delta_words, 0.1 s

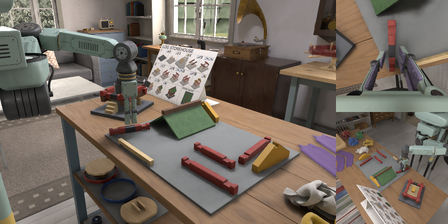R -147 381 917, 0 100 0, 35 0 -93, 34. Base. Camera 1253, 0 37 93, 100 0 0

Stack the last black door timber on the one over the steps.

R down 4 ccw 1
